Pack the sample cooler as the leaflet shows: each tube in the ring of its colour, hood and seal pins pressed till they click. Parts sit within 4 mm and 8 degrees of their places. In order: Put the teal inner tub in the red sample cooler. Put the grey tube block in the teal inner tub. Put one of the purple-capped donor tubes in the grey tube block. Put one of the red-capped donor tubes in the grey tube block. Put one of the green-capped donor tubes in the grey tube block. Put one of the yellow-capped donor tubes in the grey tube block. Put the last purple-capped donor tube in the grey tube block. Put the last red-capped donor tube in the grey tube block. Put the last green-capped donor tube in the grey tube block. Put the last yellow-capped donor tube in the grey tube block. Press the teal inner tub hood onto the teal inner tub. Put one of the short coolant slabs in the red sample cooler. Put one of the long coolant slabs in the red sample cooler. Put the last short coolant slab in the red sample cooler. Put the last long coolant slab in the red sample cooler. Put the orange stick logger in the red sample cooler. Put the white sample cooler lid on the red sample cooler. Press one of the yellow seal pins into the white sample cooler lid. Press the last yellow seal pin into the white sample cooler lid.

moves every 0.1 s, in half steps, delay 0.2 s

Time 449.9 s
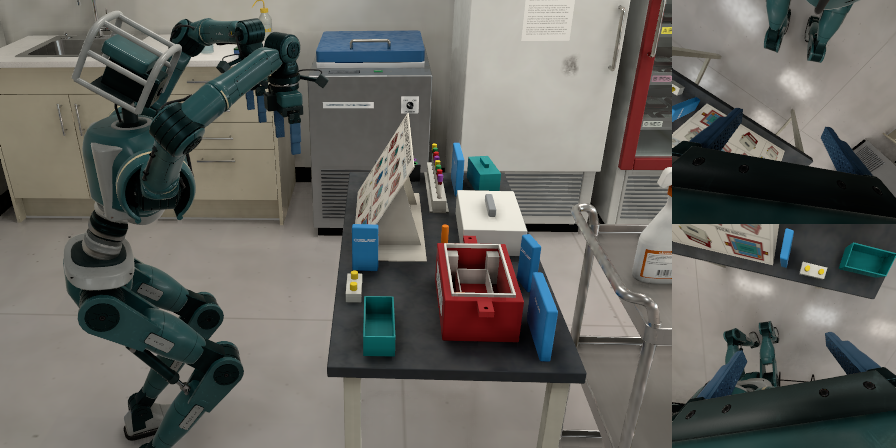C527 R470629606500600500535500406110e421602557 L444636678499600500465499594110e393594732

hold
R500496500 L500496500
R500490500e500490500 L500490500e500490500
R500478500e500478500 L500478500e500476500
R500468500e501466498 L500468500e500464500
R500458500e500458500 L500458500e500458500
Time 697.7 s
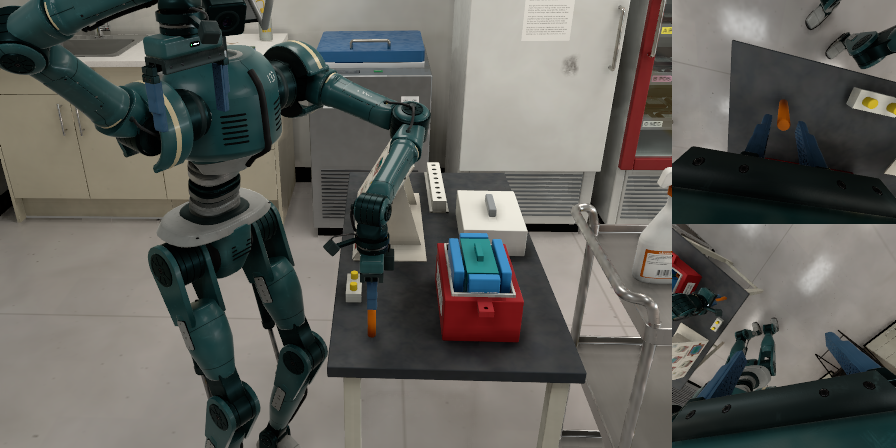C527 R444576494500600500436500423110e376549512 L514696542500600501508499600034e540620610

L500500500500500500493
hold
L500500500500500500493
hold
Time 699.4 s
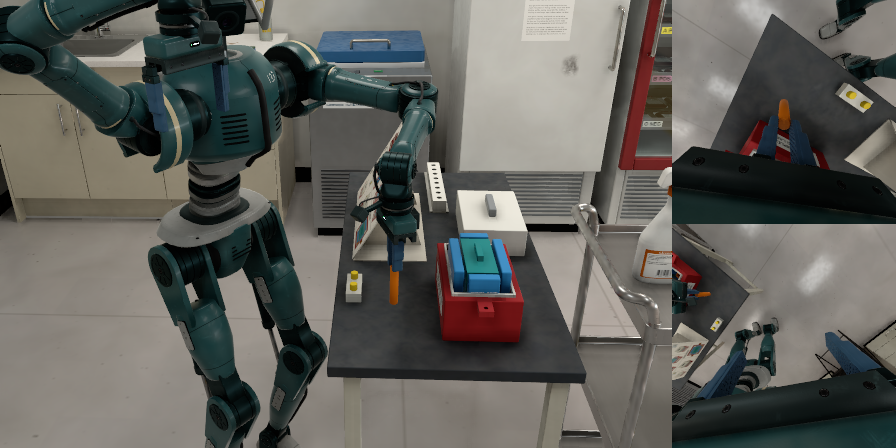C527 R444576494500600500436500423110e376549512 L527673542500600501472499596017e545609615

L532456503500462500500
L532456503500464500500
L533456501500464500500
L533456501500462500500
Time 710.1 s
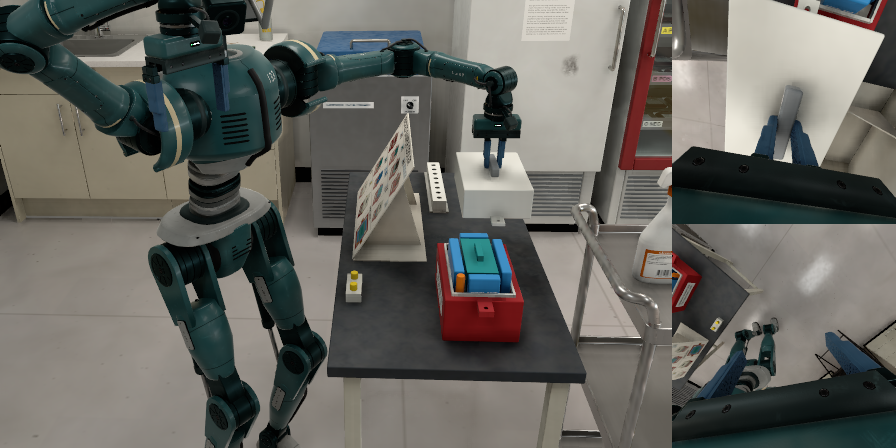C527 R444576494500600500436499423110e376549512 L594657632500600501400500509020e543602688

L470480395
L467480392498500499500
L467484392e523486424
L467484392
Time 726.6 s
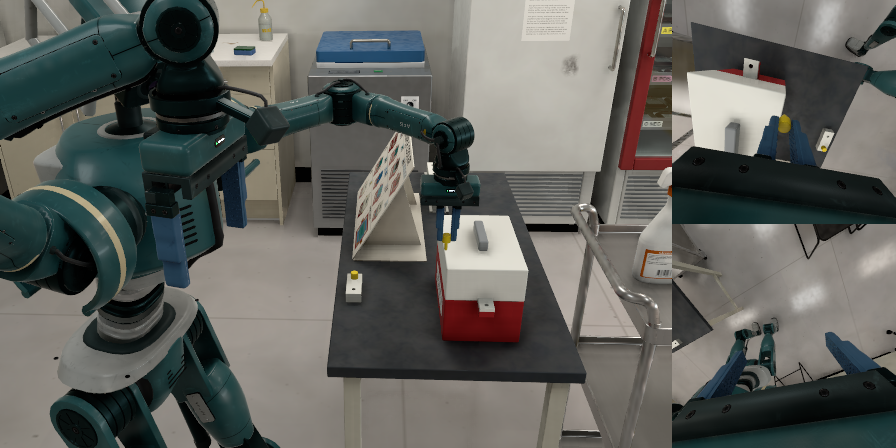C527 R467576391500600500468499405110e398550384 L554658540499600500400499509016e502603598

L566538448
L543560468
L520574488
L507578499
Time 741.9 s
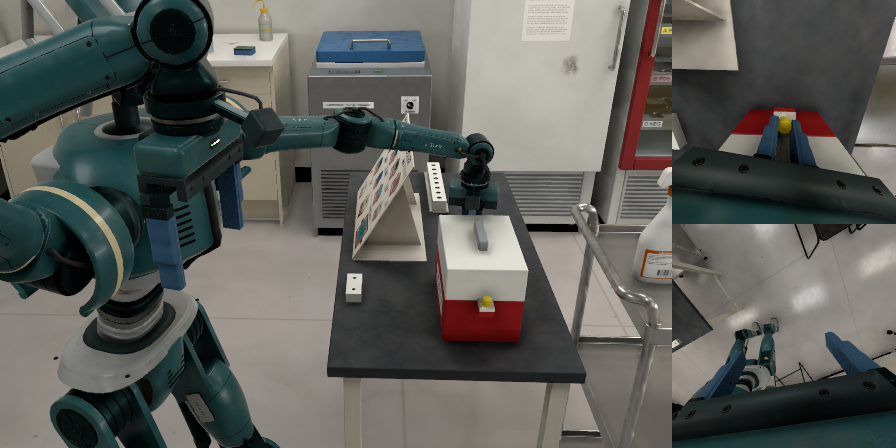C527 R466576390500600500468500405110e398550384 L578688600500600501596501472016e506617590

L501510498
L501502498
L501496498
hold
L501494498
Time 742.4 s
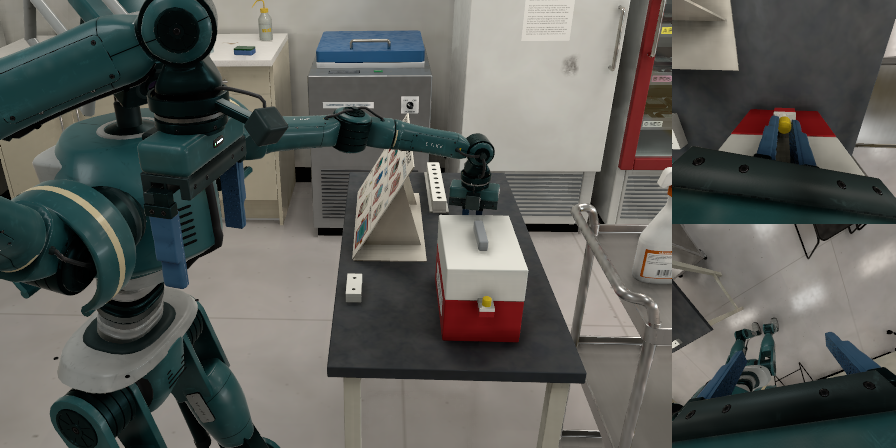C527 R467576391500600500468500405110e398550384 L578688600499600501596501472016e506616591

hold
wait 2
L501496498498500499513
hold
L501496498500500500500
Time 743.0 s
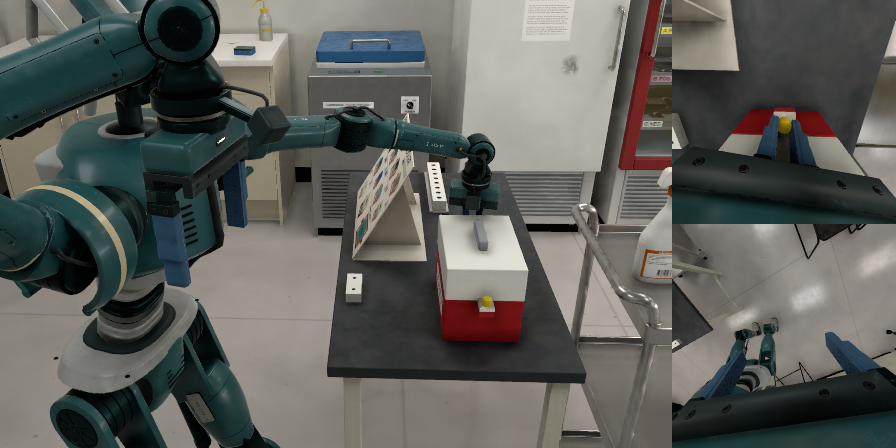C527 R467576391500600500468499405110e398550384 L578688600499600501596502472016e506616591

L499500502
L499492502
L499476502
L499452502
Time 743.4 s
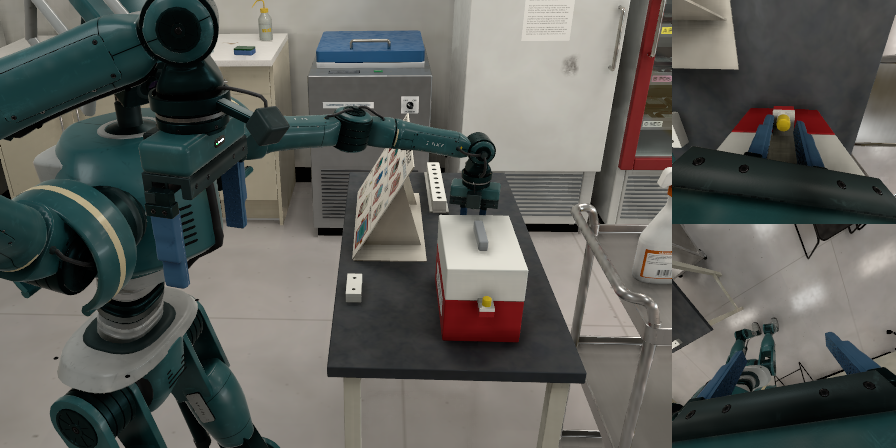C527 R467576391500600500468500405110e398550384 L578688600499600501596502472029e506616591

L498432499
L498418499
L495414497
L483418494
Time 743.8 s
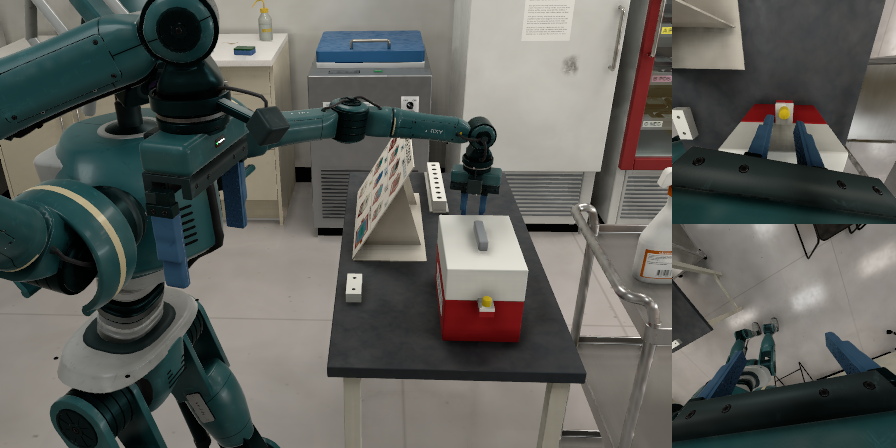C527 R467576391500600500468500405110e398550384 L578676600499600501596501472029e504612594

L464428486
L456442485
L461458485
L474476489
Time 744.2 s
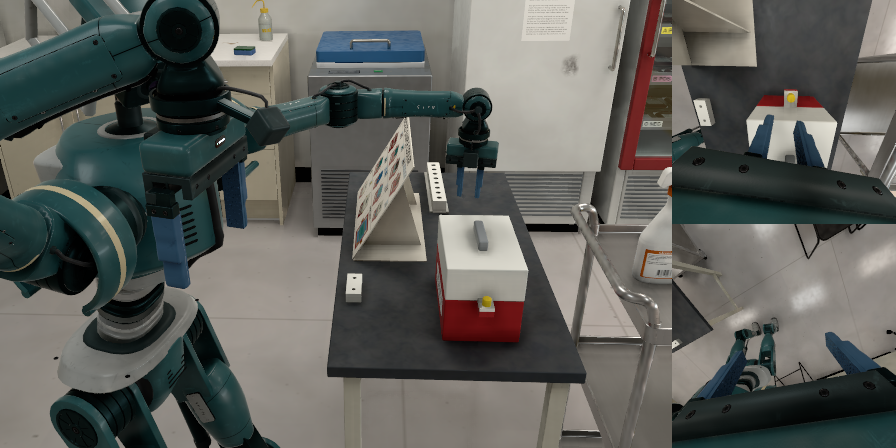C527 R467576391500600500468500405110e398550384 L573660598499600501596501472029e499605600

L489490495
hold
hold
hold
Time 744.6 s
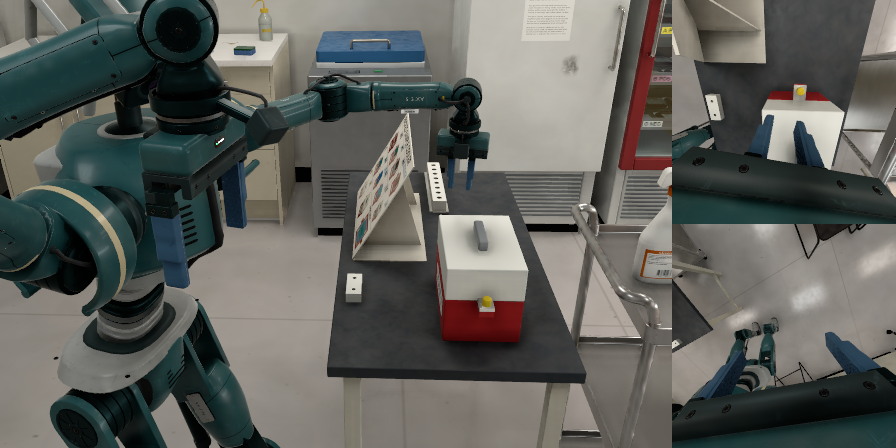C527 R467576391500600500468500405110e398550384 L569655596499600501596501472029e494603605

hold
hold
hold
hold
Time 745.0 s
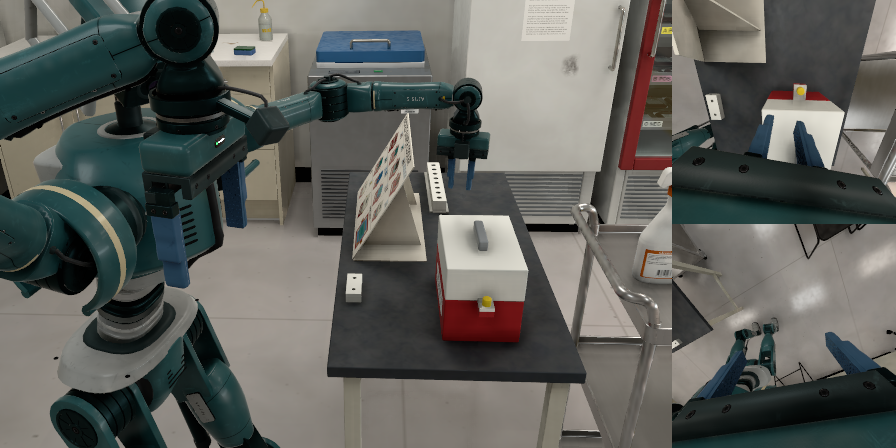C527 R467576391500600500468500405110e398550384 L569655596499600501596502472029e494603605

hold
hold
hold
hold
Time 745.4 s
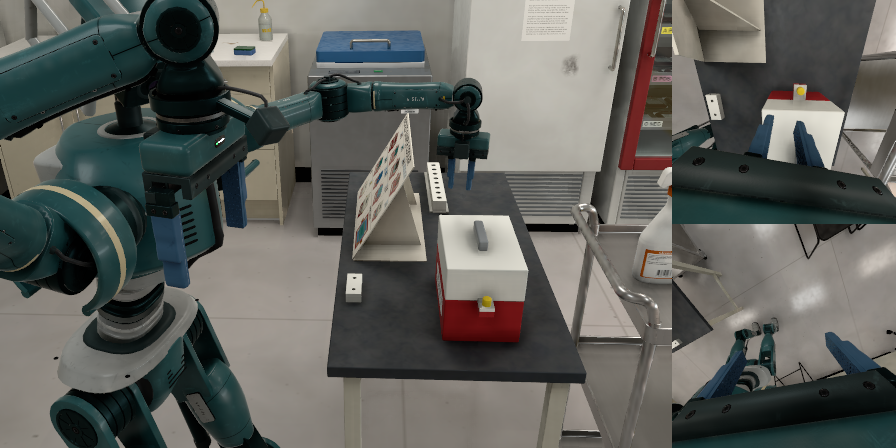C527 R467576391500600500468500405110e398550384 L569655596499600501596502472029e494603605

done
